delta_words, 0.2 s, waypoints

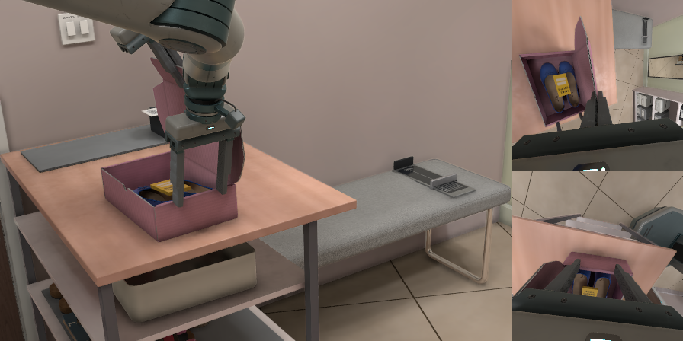R -129 504 1219, -13 97 19, -83 0 -55, 83. L -160 323 1371, 41 87 26, 73 -49 48, 2. Base. Camera 1331, -2 36 93, 100 5 0

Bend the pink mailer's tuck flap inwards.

R down 12 near 2 tipnear 1 tipright 1 open 1 L left 3 down 6 near 2 tipaway 11 tipright 16 close 2 B500500500
